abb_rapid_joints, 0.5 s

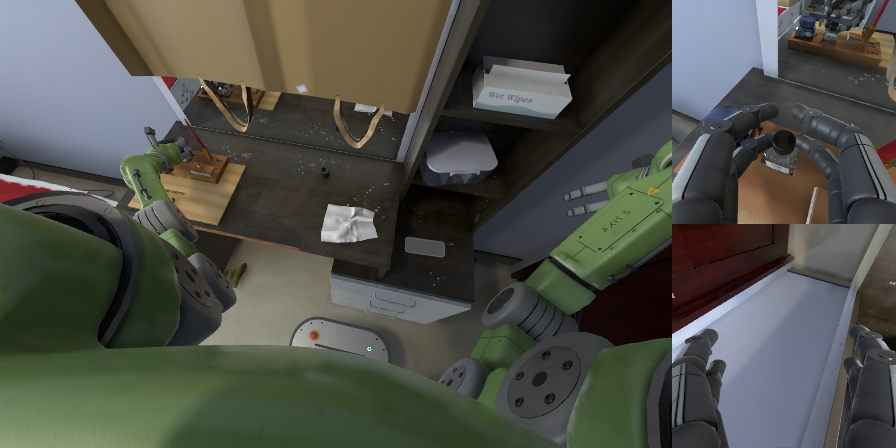R joints 32 -7 72 68 128 127 -2, 512 -503 295, 39 -39 -84, -11 88 -46, 126, tips 18 -74 147, 18 74 147, -18 74 147, -18 -74 147. L joints 53 22 42 12 67 -38 31, 599 687 92, 81 31 -49, 36 -93 1, 10, tips 18 13 147, 18 -13 147, -18 -17 147, -18 19 148. Torso joints 696. Base. Camera 95 15 762, 44 10 -89, 22 -98 0
T_ROB_R: MoveAbsJ [32.2,-6.7,72.4,68.5,128.2,126.6,-2.3], vmax, fine, tool0;
T_ROB_R: g_MoveTo 126.1;
T_ROB_R: Set_thumb [18.4,-73.9,146.7];
T_ROB_R: Set_index [18.4,73.7,146.7];
T_ROB_R: Set_middle [-18.4,73.7,146.7];
T_ROB_R: Set_ring [-18.4,-73.7,146.7];
T_ROB_L: MoveAbsJ [52.7,21.6,42.4,12.1,67.3,-38.3,31.3], vmax, fine, tool0;
T_ROB_L: g_MoveTo 10.1;
T_ROB_L: Set_thumb [18.4,13.0,146.6];
T_ROB_L: Set_index [18.4,-13.1,146.5];
T_ROB_L: Set_middle [-18.4,-17.3,146.9];
T_ROB_L: Set_ring [-18.4,18.6,147.7];
Set_torso [695.9];
Set_base [0.0,0.0,0.0];

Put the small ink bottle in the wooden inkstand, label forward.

T_ROB_R: MoveAbsJ [32.2,-7.1,74.4,66.8,128.3,126.4,-2.2], vmax, fine, tool0;
T_ROB_L: MoveAbsJ [53.8,24.3,31.7,19.2,77.0,-39.6,22.8], vmax, fine, tool0;
T_ROB_L: g_MoveTo 9.8;
T_ROB_L: Set_index [18.4,-12.7,147.2];
T_ROB_L: Set_middle [-18.4,-1.0,140.3];
T_ROB_L: Set_ring [-18.4,1.2,141.1];
Set_torso [691.7];
Set_base [0.0,-0.1,0.0];
